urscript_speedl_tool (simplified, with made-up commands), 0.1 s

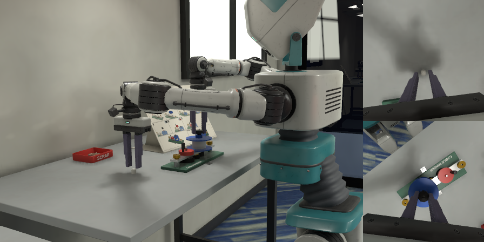R 63 278 1549, 0 100 0, -96 0 -27, 30. L -175 359 1364, 0 100 1, -86 0 52, 32. Base. Camera 394, 0 15 99, 100 2 0

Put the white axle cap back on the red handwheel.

right: speedl(in_tool([-0.002, -0.004, 0.001, 0.01, -0.01, 1.94]), a=5)
right: rq_move(255)
left: speedl(in_tool([0.000, 0.000, 0.000, 0.00, 0.00, 0.00]), a=5)
left: rq_move(192)
set_base([0.000, 0.000, 0.00])
